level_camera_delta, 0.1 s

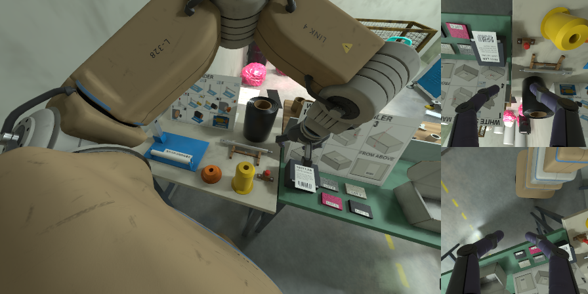R 392 334 -46, 0 100 0, -72 0 70, 37, tips 0 -27 146, 0 27 146. L 240 363 317, 17 89 42, -97 7 24, 53, tips 0 35 146, 0 -34 146. Base. Head 44 49. Camera 621, 0 76 65, 100 0 0

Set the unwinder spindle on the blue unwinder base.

R500500500500500500501t500500500i500500500 L500500500500500500501t500501500i500500500 B500500503 E499500
